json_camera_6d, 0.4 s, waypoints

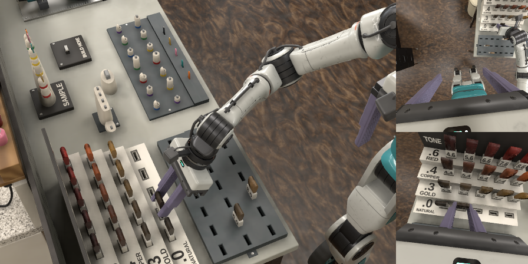R -87 169 1277, -47 67 58, -40 -75 53, 33. L 298 56 820, -1 59 81, -56 -68 48, 128. Camera 1991, 1 -59 -81
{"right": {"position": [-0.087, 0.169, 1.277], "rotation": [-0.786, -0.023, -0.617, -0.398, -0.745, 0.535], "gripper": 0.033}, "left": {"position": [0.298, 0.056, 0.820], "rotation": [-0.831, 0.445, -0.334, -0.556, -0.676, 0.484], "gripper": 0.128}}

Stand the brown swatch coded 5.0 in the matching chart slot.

{"right": {"position": [-0.087, 0.180, 1.293], "rotation": [-0.786, -0.022, -0.617, -0.398, -0.746, 0.534], "gripper": 0.000}, "left": {"position": [0.298, 0.056, 0.821], "rotation": [-0.831, 0.444, -0.334, -0.556, -0.676, 0.484], "gripper": 0.128}}
